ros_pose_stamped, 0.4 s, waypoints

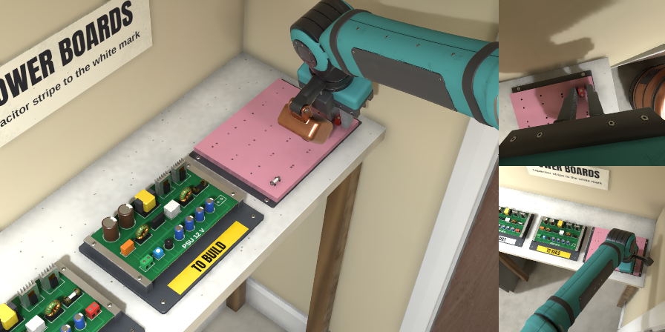R 723 -218 16, 4 -33 -94, -99 -14 0, 19. Camera 173 539 873, 48 -48 -73, -68 -73 3
pose: {position: {x: 0.7230, y: -0.2180, z: 0.0164}, orientation: {x: 0.743, y: -0.648, z: 0.127, w: 0.111}}
gripper: {position: 0.0190}

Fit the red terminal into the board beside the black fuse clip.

pose: {position: {x: 0.7224, y: -0.2183, z: 0.0154}, orientation: {x: 0.743, y: -0.648, z: 0.127, w: 0.111}}
gripper: {position: 0.0000}
